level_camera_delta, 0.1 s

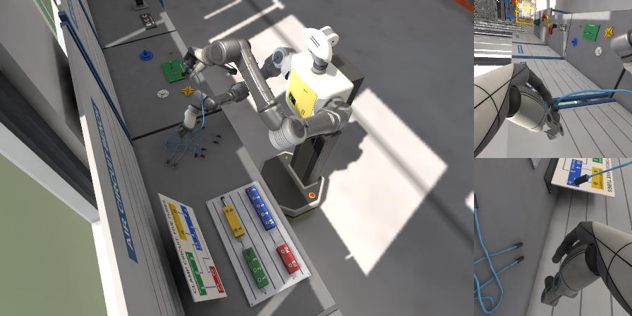R -321 1236 971, -70 71 -5, 8 0 -100, 14, tips 16 30 122, 18 72 123, 7 47 80, -11 44 71. L -195 709 837, -69 71 -18, 25 0 -97, 1, tips 18 -40 122, 19 -65 123, 7 -49 66, -11 -47 59. Base. Camera 1406, 0 84 54, 100 0 0

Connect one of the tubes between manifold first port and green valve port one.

R502498501500500500500t500500500i500500500m500500500r500500500 L503498501500500500499t501488495i502510496m500500500r500500500 B500500500
